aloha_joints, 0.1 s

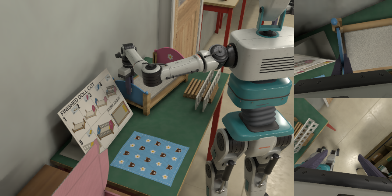R joints 150 58 -120 115 -54 99 -128, 344 -276 366, 0 0 -100, 0 -100 0, 128. L joints 121 103 -123 92 -97 88 35, 302 612 108, 0 0 -100, 69 -73 0, 7. Torso joints 394. Base. Camera -1154 786 1103, 80 -15 -58, -18 -98 0
[2.115, 1.800, -2.151, 1.609, -1.689, 1.528, 0.604, 0.06, 2.617, 1.018, -2.099, 2.013, -0.950, 1.723, -2.242, 1.00, 0.394, 0.000, 0.000, 0.000]

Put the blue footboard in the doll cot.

[2.115, 1.801, -2.148, 1.611, -1.690, 1.529, 0.605, 0.24, 2.617, 1.017, -2.099, 2.012, -0.949, 1.724, -2.242, 1.00, 0.394, 0.000, 0.000, 0.000]
